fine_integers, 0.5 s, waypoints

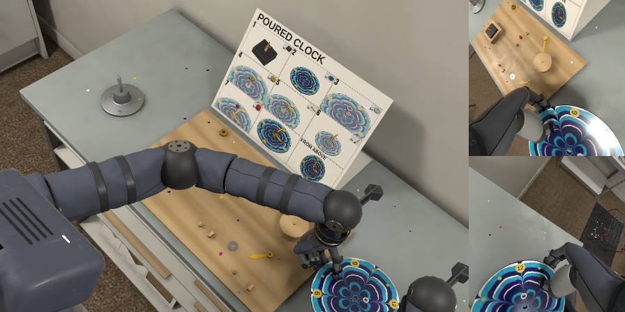R 587 -247 112, -4 58 -81, 4 -81 -58, 13, tips 15 33 123, 23 63 125, 6 59 125, -10 43 56, -22 42 50. L 578 -101 112, 3 -57 -82, 5 -82 57, 13, tips 14 -31 124, 23 -62 125, 6 -57 125, -10 -42 56, -22 -42 51. Base. Camera 103 -323 1112, 38 46 -80, 82 -57 6
58660,-24704,11217,-25214,-730,361,1299,1500,3302,12335,2347,6289,12505,579,5913,12486,-995,4261,5614,-2190,4181,5049,57752,-10075,11170,25338,791,106,1336,1434,-3103,12383,2298,-6159,12519,564,-5720,12532,-1044,-4213,5619,-2195,-4157,5089,0,0,0

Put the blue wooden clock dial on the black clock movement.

58659,-24519,11188,-25290,-734,355,0,1625,4083,12120,2284,5865,12370,550,5324,12198,-1006,4284,5612,-2155,4183,5038,57757,-9872,11185,25379,778,99,52,1590,-3985,12138,2264,-5710,12345,540,-5117,12234,-1065,-4235,5595,-2157,-4155,5082,-61,-5,1437
